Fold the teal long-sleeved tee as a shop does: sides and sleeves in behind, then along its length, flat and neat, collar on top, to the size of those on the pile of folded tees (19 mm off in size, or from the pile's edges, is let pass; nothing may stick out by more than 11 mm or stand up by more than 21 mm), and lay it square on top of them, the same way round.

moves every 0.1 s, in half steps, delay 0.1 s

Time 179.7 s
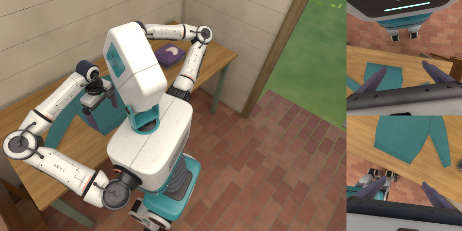C552 R466687457500600500544500590128e537637474 L430686390500600500456500410128e392638328

hold
B500500498
B500500494
B500500487
B500500481
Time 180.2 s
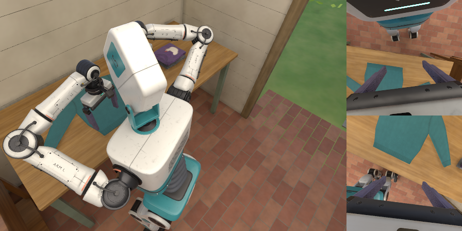C552 R467687457500600500545500589128e538637474 L430686391500600500455500411128e392638329

B500500474
B500500468
R502500500 B500500463
B500500457
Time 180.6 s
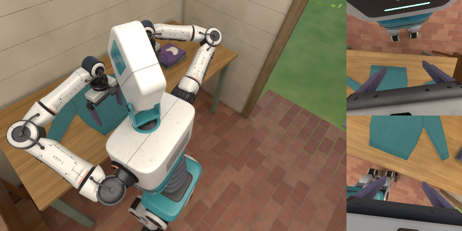C552 R478687459500600500554500584128e551637469 L435686398500600500446500416128e390638340

B500500451
L502500502 B500500447
B500500442
B500500437
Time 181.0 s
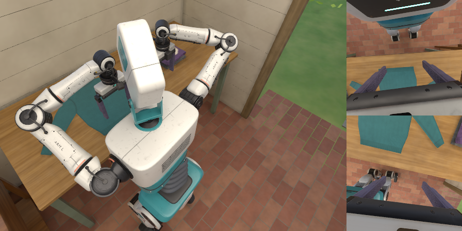C552 R497687461500600500567500574128e570637458 L444686407500600500433500426128e390638358

R502500500 B500500433
B500500430
B500500427
B500500424
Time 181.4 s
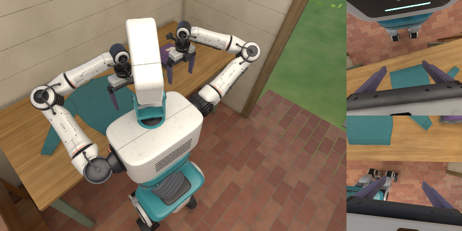C552 R517687458500600500580500560128e586637445 L455686415500600500420500440128e393638374

B500500421
B500500419
B500500418
B500500418
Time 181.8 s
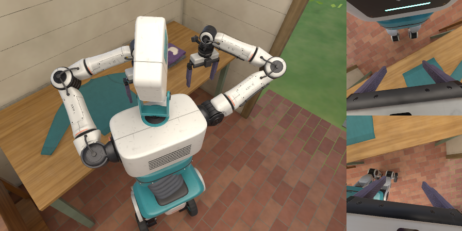C552 R543687449500600500592500539128e606637420 L472686423500600500408500461128e402638399

B500500418
B500500417
B500500418
B500500419
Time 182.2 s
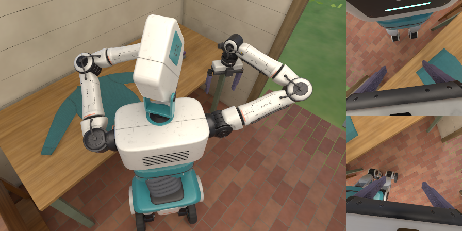C552 R569687432500600500599500511128e623637381 L494686427500600500401500489128e422638426

B500500421
B500500422
B500500425
B500500428
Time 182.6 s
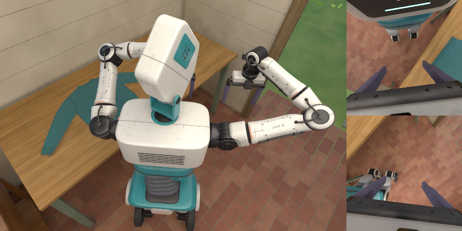C552 R587687411500600500599500487128e626637350 L512686425500600500401500513128e442638441

B500500432
B500500436
B500500440
B500500444
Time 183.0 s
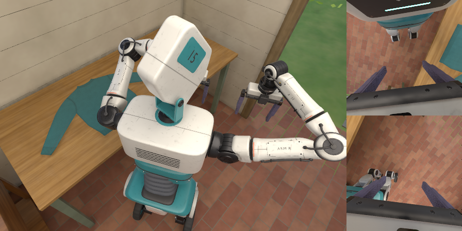C552 R597687392500600500594500467128e623637323 L527686420500600500406500533128e461638450

B500500449
B500500455
R500500502 B500500460
B500500466
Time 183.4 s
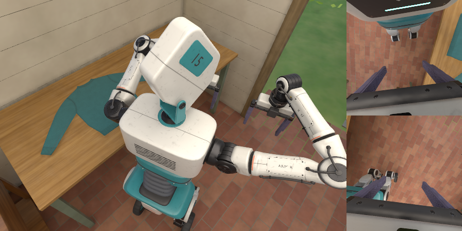C552 R602687377500600500589500454128e618637305 L537686414500600500411500546128e476638454

B500500472
B500500478
L498500502 B500500484
R500500502 B500500490
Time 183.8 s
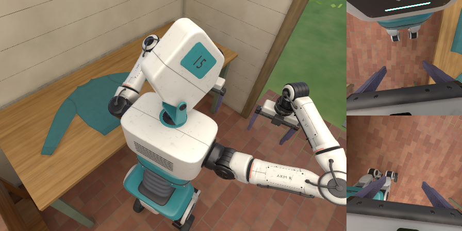C552 R604687370500600500585500448128e615637298 L541686411500600500415500552128e482638455

B502500496
B511500500
B526500501
B540500500
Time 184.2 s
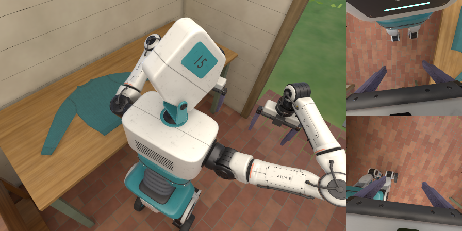C552 R606687372500600501585500447128e617637300 L544686415500600500415500553128e486638460

B548500500
B548500500
B540500500
B526500500
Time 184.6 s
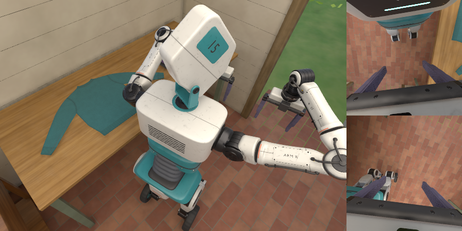C552 R618687391500600500585500447128e627637318 L555686433500600500415500553128e497638477

B510500501
B500500504
B497500511
B499500519
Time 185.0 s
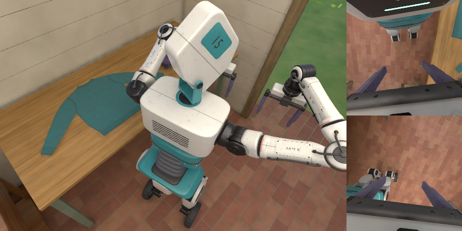C552 R618687394500600500586500448128e630637322 L555686435500600500414500552128e497638479

B500500526
R498500502 B501500533
B501500540
L498500500 B500500546
